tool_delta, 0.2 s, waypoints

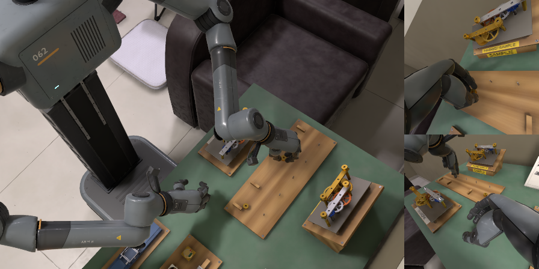R -102 1095 420, 7 74 67, 95 16 -28, 30, tips 17 23 123, 26 70 125, 6 70 125, -15 71 121. L 166 1088 497, 4 100 1, -100 4 -5, 8, tips 16 -33 123, 24 -58 124, 6 -58 124, -14 -43 56. Base. Camera 1158, -6 88 47, 100 7 0

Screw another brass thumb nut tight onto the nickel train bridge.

R501500500499499501501t500500500i500500500m500499500r500500500 L420579453501500500492t501489497i500505499m500507497r500502501 B500500500
